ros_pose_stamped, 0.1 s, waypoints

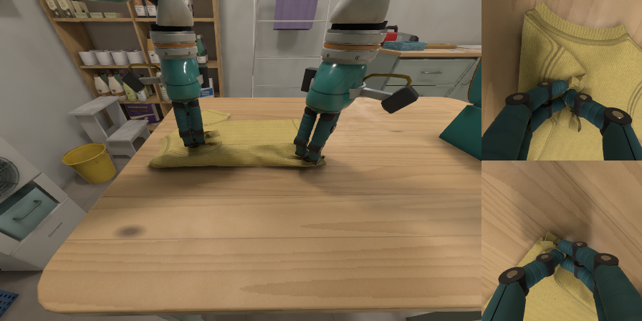R 427 -131 31, 1 -1 -100, -71 71 -2, 0, tips 0 -6 145, 12 3 147, -12 4 146. L 476 95 28, 0 1 -100, 97 23 0, 0, tips 0 11 144, 12 -1 146, -12 -1 145. Base. Head 0 40. Camera 193 0 209, 77 0 -64, 0 -100 0
right_pose: {position: {x: 0.4273, y: -0.1311, z: 0.0307}, orientation: {x: -0.383, y: 0.924, z: -0.008, w: 0.004}}
right_gripper: {position: 0.0000}
right_thumb: {thumb_x: 0.0000, thumb_y: -0.0061, thumb_z: 0.1450}
right_index: {index_x: 0.0115, index_y: 0.0033, index_z: 0.1471}
right_middle: {middle_x: -0.0115, middle_y: 0.0045, middle_z: 0.1464}
left_pose: {position: {x: 0.4759, y: 0.0949, z: 0.0282}, orientation: {x: -0.620, y: -0.784, z: -0.002, w: 0.002}}
left_gripper: {position: 0.0000}
left_thumb: {thumb_x: 0.0000, thumb_y: 0.0107, thumb_z: 0.1439}
left_index: {index_x: 0.0115, index_y: -0.0014, index_z: 0.1461}
left_middle: {middle_x: -0.0115, middle_y: -0.0007, middle_z: 0.1451}
base: {forward: 0.0000, left: 0.0000, turn_left: 0.000}
head: {pan: 0.000, tilt: 0.698}

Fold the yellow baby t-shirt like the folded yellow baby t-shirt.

right_pose: {position: {x: 0.4289, y: -0.1332, z: 0.0313}, orientation: {x: -0.385, y: 0.923, z: -0.009, w: 0.004}}
right_gripper: {position: 0.0144}
right_thumb: {thumb_x: 0.0000, thumb_y: -0.0208, thumb_z: 0.1448}
right_index: {index_x: 0.0115, index_y: 0.0202, index_z: 0.1464}
right_middle: {middle_x: -0.0115, middle_y: 0.0205, middle_z: 0.1463}
left_pose: {position: {x: 0.4782, y: 0.0950, z: 0.0292}, orientation: {x: -0.620, y: -0.784, z: -0.002, w: 0.002}}
left_gripper: {position: 0.0159}
left_thumb: {thumb_x: 0.0000, thumb_y: 0.0217, thumb_z: 0.1444}
left_index: {index_x: 0.0115, index_y: -0.0201, index_z: 0.1461}
left_middle: {middle_x: -0.0115, middle_y: -0.0204, middle_z: 0.1462}
base: {forward: 0.0000, left: -0.0006, turn_left: 0.000}
head: {pan: 0.000, tilt: 0.686}
